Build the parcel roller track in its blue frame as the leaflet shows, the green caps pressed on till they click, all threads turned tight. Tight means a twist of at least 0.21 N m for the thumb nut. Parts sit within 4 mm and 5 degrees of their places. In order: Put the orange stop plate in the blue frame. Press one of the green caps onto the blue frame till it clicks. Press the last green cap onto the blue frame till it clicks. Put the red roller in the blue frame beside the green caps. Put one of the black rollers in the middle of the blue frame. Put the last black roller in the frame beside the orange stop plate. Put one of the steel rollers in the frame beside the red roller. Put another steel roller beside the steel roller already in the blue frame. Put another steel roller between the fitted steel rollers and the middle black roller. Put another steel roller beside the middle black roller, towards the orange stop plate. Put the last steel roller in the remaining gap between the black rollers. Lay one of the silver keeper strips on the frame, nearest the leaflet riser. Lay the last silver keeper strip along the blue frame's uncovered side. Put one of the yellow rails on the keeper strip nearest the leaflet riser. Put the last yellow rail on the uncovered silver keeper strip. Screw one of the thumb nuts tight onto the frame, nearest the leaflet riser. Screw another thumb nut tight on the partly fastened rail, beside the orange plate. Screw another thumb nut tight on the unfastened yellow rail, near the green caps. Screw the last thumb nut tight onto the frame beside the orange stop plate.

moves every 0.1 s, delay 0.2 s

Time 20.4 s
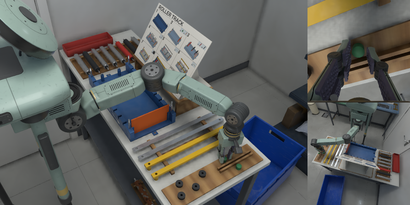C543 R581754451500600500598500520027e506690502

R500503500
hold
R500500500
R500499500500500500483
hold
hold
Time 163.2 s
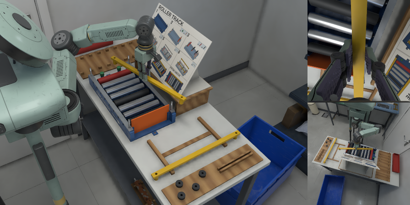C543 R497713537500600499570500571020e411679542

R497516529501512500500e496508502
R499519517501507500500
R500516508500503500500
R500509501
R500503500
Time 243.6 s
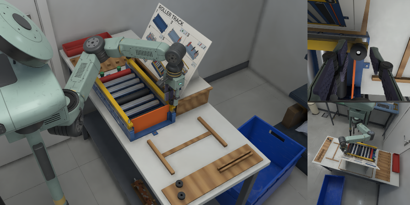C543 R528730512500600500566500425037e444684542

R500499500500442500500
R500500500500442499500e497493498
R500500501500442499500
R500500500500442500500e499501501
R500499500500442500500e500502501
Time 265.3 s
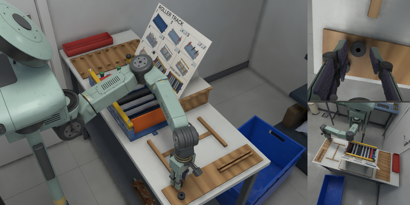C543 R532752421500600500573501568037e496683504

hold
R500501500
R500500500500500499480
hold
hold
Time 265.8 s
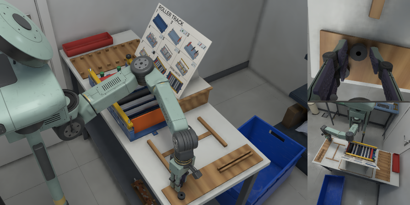C543 R532755421500600500573500568037e496684504

hold
hold
hold
hold
hold
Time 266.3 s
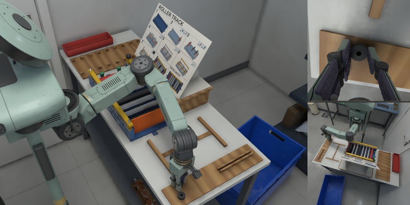C543 R532755421501600500573500568027e496684504

R499486501500499501500
R496472504500497501500
R488466514500492500500e485484513
R480470523500487500500e481495524
R475477530500483500500e477500530
R471484533500481501500e472498531
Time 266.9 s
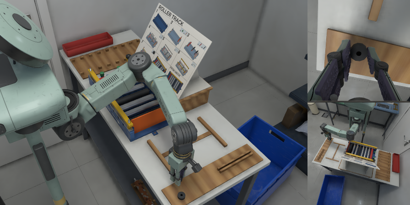C543 R530746424500600500570500572027e493680507

R470489534501480501500
R471490533501480501500
R471490533500480501500e468504528
R470491534500480501500e467512530
R471492534500480501500e463507527
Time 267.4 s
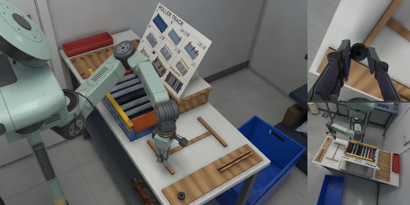C543 R516737440501600500543500590027e478677522

R471491535500479501500e457500524
R471491534500480501500e453497522
R472491534500480501500e451497519
R472492534500480501500e449499517
R472492534500480501500e447501514
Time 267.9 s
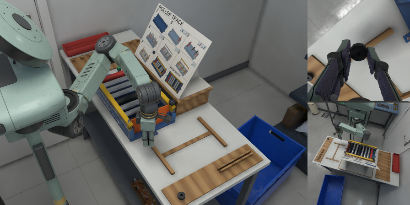C543 R501732457501600499509501600027e456679536

R472492535500480501500e446503511
R472492536501480501500e440498506
R473493535500480501500e439497501
R473493535500480501500
R474493535500480501500
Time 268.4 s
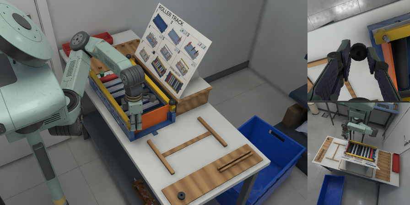C543 R486728475501600500474501597027e428680543

R474494535500480501500
R474494536500480501500
R475494535501481500500e447502484
R475495535501480501500e446493477
R475495536501480501500e450496476
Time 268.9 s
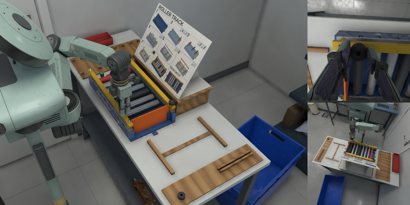C543 R473724493500600499442501581027e398683541

R475495536500481500500e458499475
R476496537500481500500e461499475
R476496536500480501500
R477497536501480501500e471494475
R477497537501480500500e473488471
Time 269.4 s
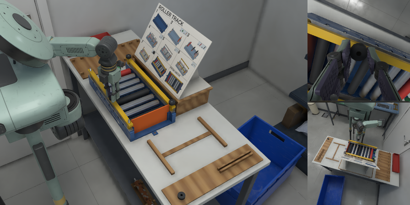C543 R460722511500600499417501556027e373682528

R478497537501481500500e478489474
R478498537501480500500e485496482
R479499538501480500500
R480499537501481500500
R480500538500481501500
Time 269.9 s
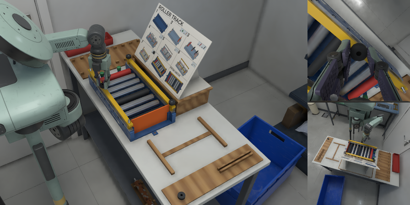C543 R448720530500600499403501523027e361680516

R479500539500480501500
R480500538501480500500
R480500538501480500500
R480500538501481501500
R480500538501481501500
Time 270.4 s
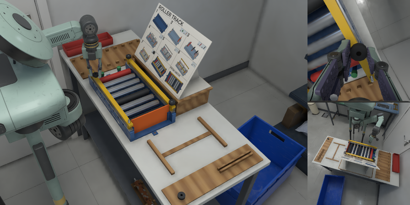C543 R437720550500600499401500488027e357679512

R480500538501481500500
R480500538501481500500
R482502536501481500500
R484505532501483501500
R487507526501487500500
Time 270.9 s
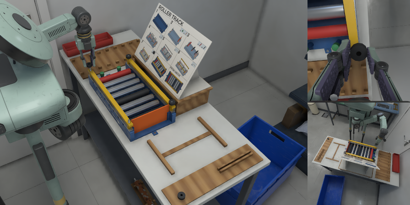C543 R426720570500600499411500455027e358678513

R492510519501491500500
R495512511500494500500
R498508505
hold
R501500500
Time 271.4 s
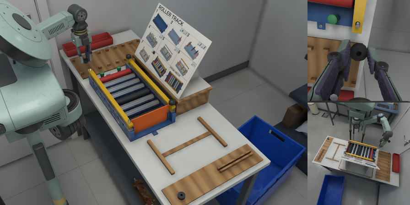C543 R420725582500600499423500437027e360679516

hold
R501500498
R507500492501496500500
R513501485501492500500
R515501483500490500500
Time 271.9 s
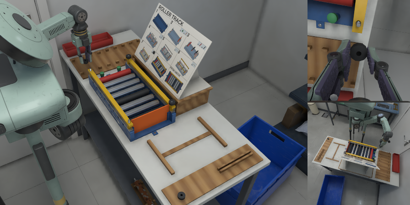C543 R420725582500600499423500436027e360680516

R513501484500491500500
R509500489500494500500
R505501494
R502502498
R500504500
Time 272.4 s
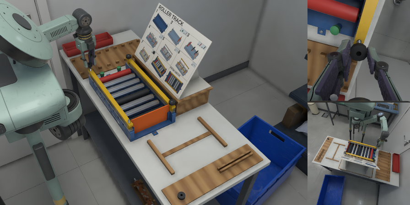C543 R426726575500600501432500426027e360677514

R500506500
R500506500
R500504500
hold
hold
